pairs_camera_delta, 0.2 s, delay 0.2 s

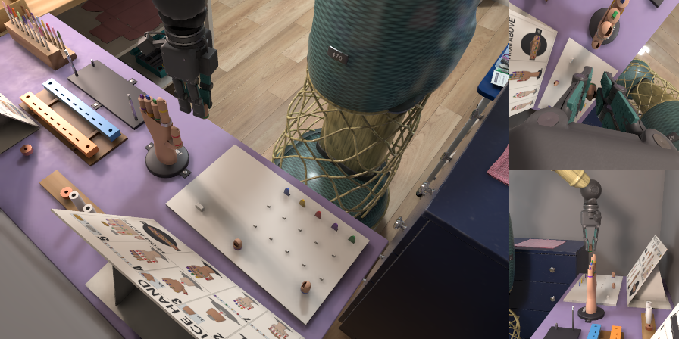R -115 -131 754, -2 58 82, 42 -74 53, 18. Camera 1628, 2 -57 -82

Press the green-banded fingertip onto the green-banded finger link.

position x=-78 y=-52 z=-5 rotation rx=+0.1 ry=+7.0 rz=+10.2 grip=-18
